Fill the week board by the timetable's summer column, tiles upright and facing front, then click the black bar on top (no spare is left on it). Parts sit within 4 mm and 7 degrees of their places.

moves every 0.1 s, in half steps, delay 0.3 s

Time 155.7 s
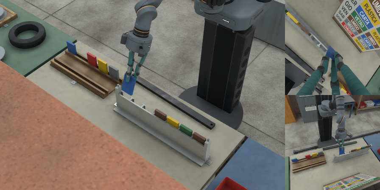C547 R483807564478593472440464428019e537705615

R514498488501500498500
R530494472503500495500
R545496457509500487500
R552502452518500481500
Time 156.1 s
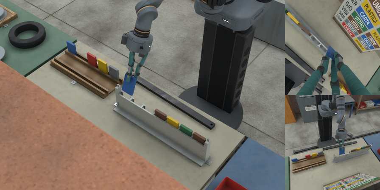C547 R484807563478593473440465428019e537705614

R555514449523500478500
R554528453525500477500
R541542467522500482500
R524550481515500488500
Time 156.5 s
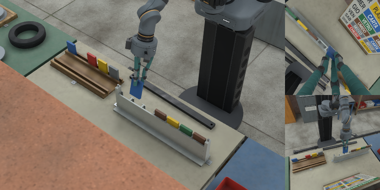C547 R493807555486597480437476426019e539708608

R511542493509500494500
R502526500501500498500
R502512500
hold
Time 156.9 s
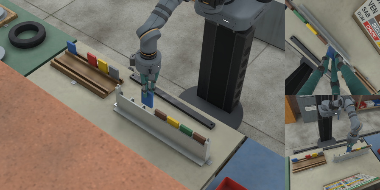C547 R502815548500600497436498424019e535723595

hold
hold
hold
hold
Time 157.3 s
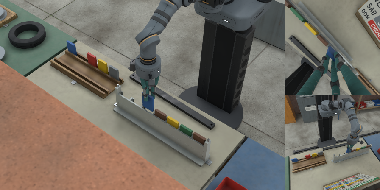C547 R502819548501600498436499423019e534725594

R498504500
R498508500
R498512500
R500514502
R502520501
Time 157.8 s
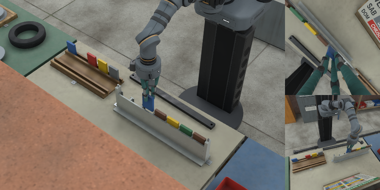C547 R502820548501600498436499423019e534725594

R502526500500500502500
R500532500
R500534500
R500536500
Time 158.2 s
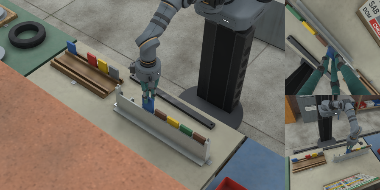C547 R502823548501600498436499424019e534727593

R500534500
R500526500
R500518500
R500508500
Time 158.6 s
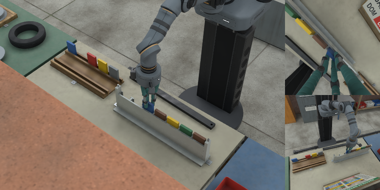C547 R502831548500600498436499424019e533730591

hold
hold
R502500500500500500540
R502500501500500500540
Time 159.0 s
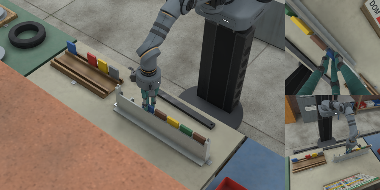C547 R502834548500600498436499424019e533732591

R502500501500500500540
R500494502500500500540
R500480502500500500535
R499464502
R494446510497500503500
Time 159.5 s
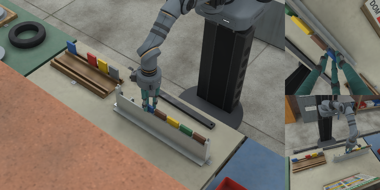C547 R502834548500600498436498424033e533732591

R487436520489500507500
R474444542481500513500
R463464563476500519500
R455478575474500521500
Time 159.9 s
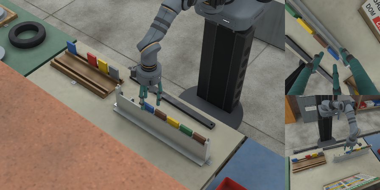C547 R502827549499600497436497424068e534727593

R452488578479500522500
R448494586490500517500
R447498590499502511500
R447502590501502506500
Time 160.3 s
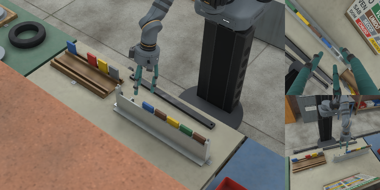C547 R494818561486597479438475426068e537710608

R449506592505500505500
R449508590507500502500
R449512590509502502500
R451518589508502500500
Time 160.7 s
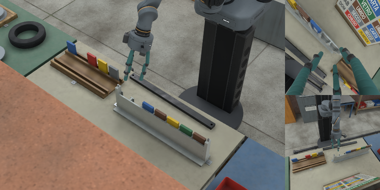C547 R482817579476594475440465428068e533704620

R452522587510500498500
R458528579512500491500
R466534567516500481500
R474540552518500475500
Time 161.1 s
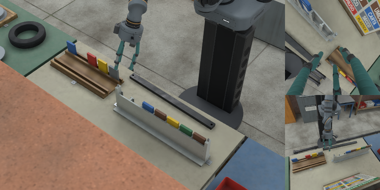C547 R471819599475595480440468427068e524704629

R480546542518500473500
R487550530514502476500
R494550518510502483500
R500538506506500492500
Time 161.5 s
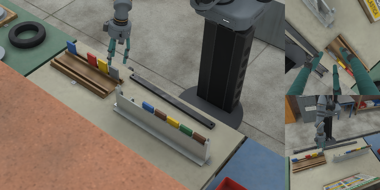C547 R463827614487599490437484424068e512712634

R500524500
hold
R500502500498500500500
hold
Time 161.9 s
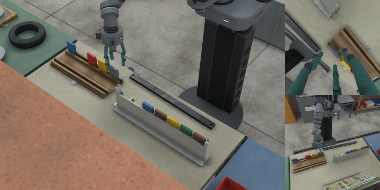C547 R461837618501600499436500423068e501723633

hold
R497514497500500502460
R495526495500500502460
R495532497500498502460
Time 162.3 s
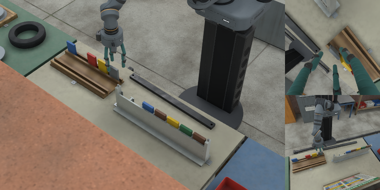C547 R461838618501600498436499423068e501723633

R498528499500498500460
R500518500500500500460
R498506500500500500464
R500502500
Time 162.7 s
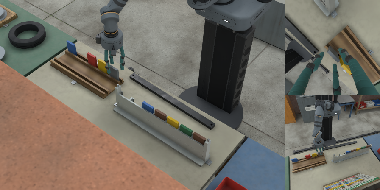C547 R460843618500600499436499423057e499727632

R500500500
R500494500
R500484500
R500466500
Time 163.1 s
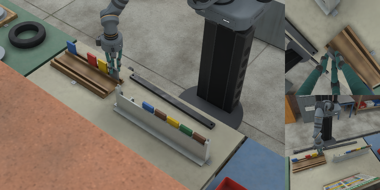C547 R460845618500600499436499423022e498729632

R500448498499500504500
R501436496493500514500
R502434491488500524500
R503438487485500529500
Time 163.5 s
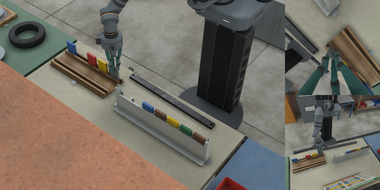C547 R460841618500600499436499423019e500726632

R505442480485500529500
R510438468486500524500
R519432454488500518504
R529436435491500506500
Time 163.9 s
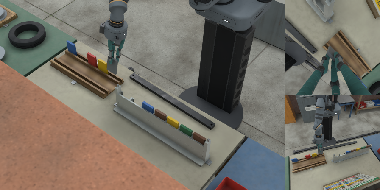C547 R460828616484598490438483424019e511712635

R537446420494500500500
R541460411495498497500
R542472407495498495500
R545484404494500493500
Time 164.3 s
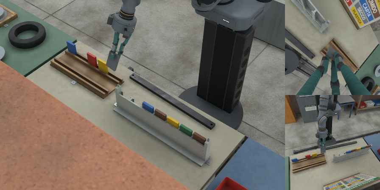C547 R465814606471594481441467426019e525702634

R545492402498500492500
R545500404506498484500
R544506408515498478500
R544518414520500474500
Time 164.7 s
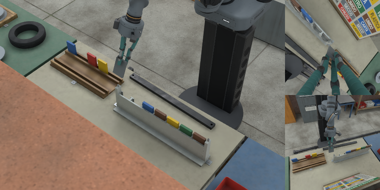C547 R474807586475594478440467427019e533701625

R538530424523500476500
R529540443518500481500
R518548464512500489500
R509538485503500495500
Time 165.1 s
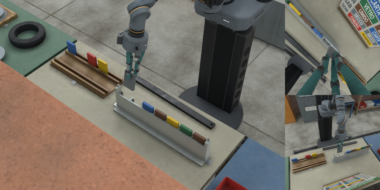C547 R485808566489599488437484424019e532710611

R501522496500500498500
R500510500
hold
hold
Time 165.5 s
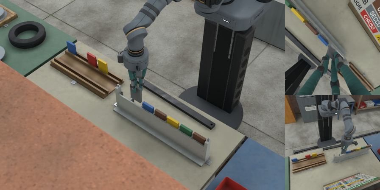C547 R490818558499600499436499423019e527724600

hold
R500504502500502500500
R499508502500502498500
R499512502
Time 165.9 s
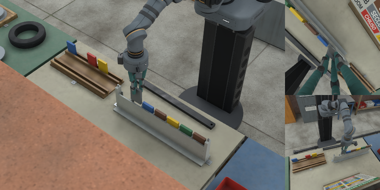C547 R489819558500600499436499423019e527725599

R498516500
R500522500
R502526500
R502530500
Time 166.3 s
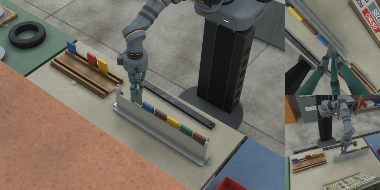C547 R489821558501600498436499423019e526725599

R500536500
R500538500
R500534500
R500524500
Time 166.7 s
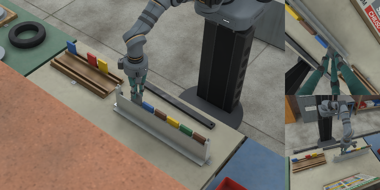C547 R490827558501600499436499424019e525728598

R500516500
R500508500
hold
hold
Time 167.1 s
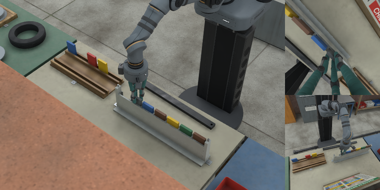C547 R489834558501600499436499424019e524732597

R502500501500500500540
R502500501500500500540
R502498501500500500540
R500494502500500500540
R500482502500500500536
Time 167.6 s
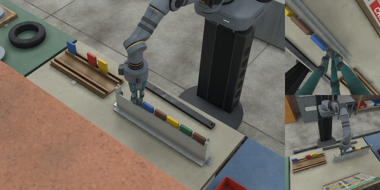C547 R489834558501600498436499424020e524732597

R499464502
R492444510495500503500
R485436522490500509500
R474446544483500515500
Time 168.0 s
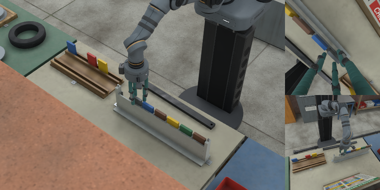C547 R490833558501600498436499424049e525731597

R462462561479500522500
R453478574477500524500
R452488576479500524500
R447494584488502519500
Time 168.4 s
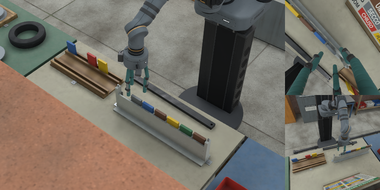C547 R486821563494599491436489424068e528718605

R447498590499502513500
R447502592504502507500
R447506592507500504500
R447506592507500504500
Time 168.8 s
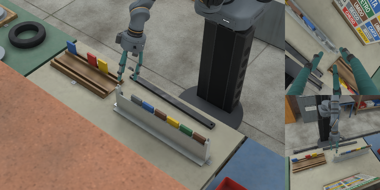C547 R475817580477594476440467428068e529707620

R449510590507502502500
R449516590506502500500
R450520587508502498500
R457526575512500489500
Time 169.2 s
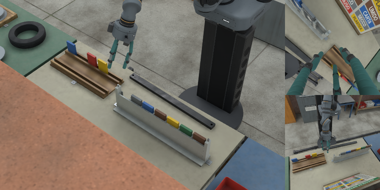C547 R464818600472594480441466427068e522706630

R465530565515500478500
R471538557517500471500
R476548550517500469500
R484554535512502474500
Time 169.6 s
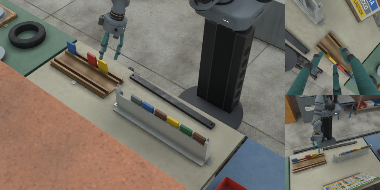C547 R453822618475596486440473425068e512710639

R493552520508502482500
R498540507504500491500
R500524500
R500512500
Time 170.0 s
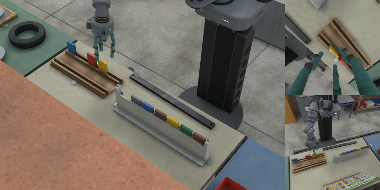C547 R448832629496600497436495423068e497723642

hold
hold
hold
R499512496498500500460
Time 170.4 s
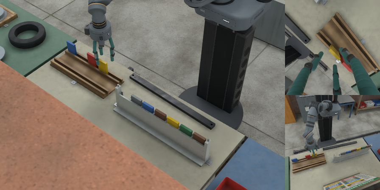C547 R447838630501600499436500423068e493729642

R496524493498500500460
R495530495500500500460
R497528497500500500460
R500518498500500502460
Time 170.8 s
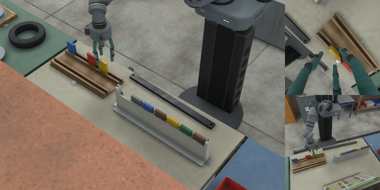C547 R447839630501600498436499423068e493730642

R500506500500500502465
hold
hold
R500494500
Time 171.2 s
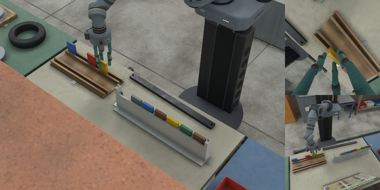C547 R447845629500600498436499423039e491734641

R500484500
R500466500500500500492
R500448500499500502500
R501434496495500512500
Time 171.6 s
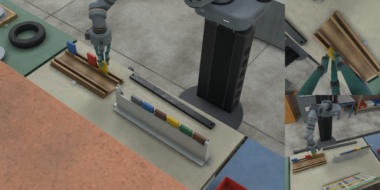C547 R447845629500600498436499423020e491734641

R502428491491500523500
R503430487489500530500
R506434482488500532504
R509432471489500528500
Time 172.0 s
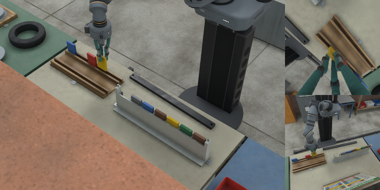C547 R446834629496600496436495423019e496725642

R516426459490500519500
R526430442492500508500
R535438427494498501500
R540450415495498497500
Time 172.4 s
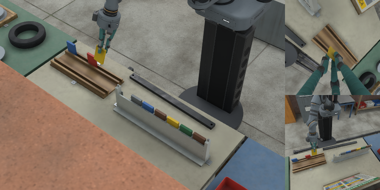C547 R448819624473595487440473425019e510709642

R543460410495498497500
R546472408495498495500
R546480406495498495500
R546490406495500495500
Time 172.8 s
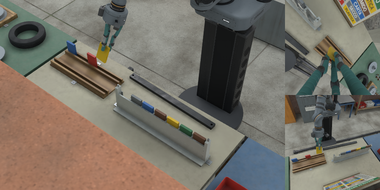C547 R455805610470594482441467426019e523702637

R547496403498500492500
R548502407506498484500
R546512414514498476500
R537540428520500472500
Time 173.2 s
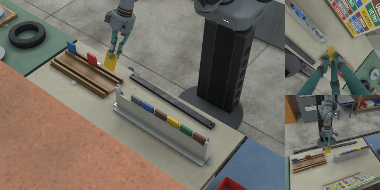C547 R465801589473594479441467427019e530701628

R528564447520500474500
R517570471515500480500
R507562488509500487500
R501542498505500495500
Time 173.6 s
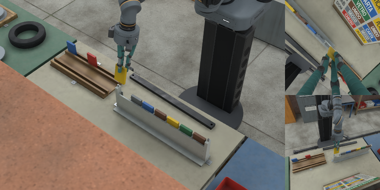C547 R476804571489599489437484424019e527711614

R502526500
R500512500
hold
hold
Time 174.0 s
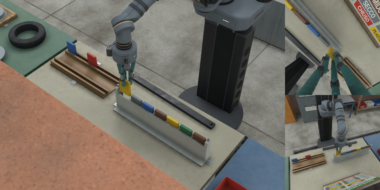C547 R478817567500600498436499423019e519725606

hold
hold
R497502503
R496504507500502498500
R496506507
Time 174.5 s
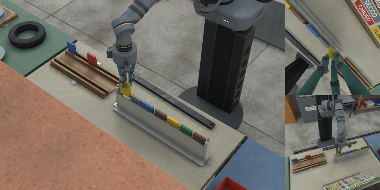C547 R478819567500600498436499423019e519725605

R499508502
R500510500
R502512500
R500518500
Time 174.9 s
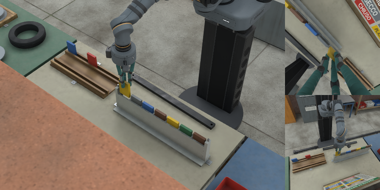C547 R477820568501600498435499424019e518726606

R500524500
R500530500
R502536500
R500536500
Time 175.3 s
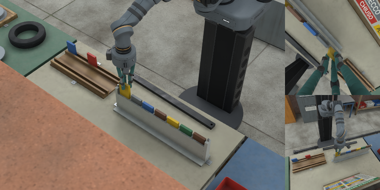C547 R477823568501600498435499424019e518727605

R500534500
R500526500
R500518500
hold
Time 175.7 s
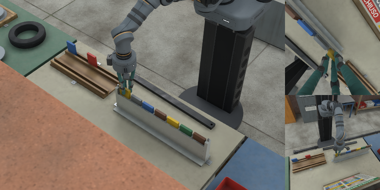C547 R477831568501600498435499424019e517731604

R500502500
hold
hold
R500500502500500500540
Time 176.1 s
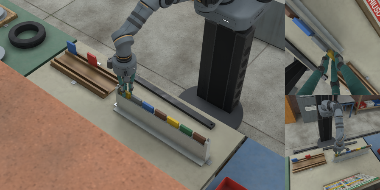C547 R477834568501600498435499424019e516733603

R502500501500500500540
R502498501500500500540
R500494502500500500540
R500482502500500500540
R500466502500500500540
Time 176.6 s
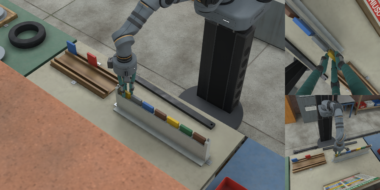C547 R478834568501600498435499424028e516733603

R509448502497500503540
R522438505492500508534
R549452512483500515500e574418524
R573476518478500518500
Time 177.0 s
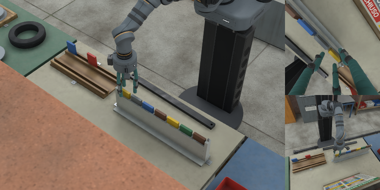C547 R478829569500600498435498424063e517730604

R591492524480500518500
R592502530485502514500
R591514532
R591522532503502495500
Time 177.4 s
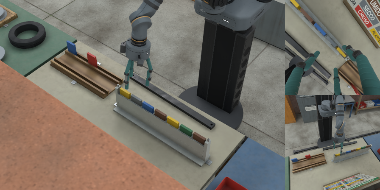C547 R490820571488598484437480425092e532713610

R593532532511500487500
R587544531514500484500
R577558528515500486500
R566568522514502488500
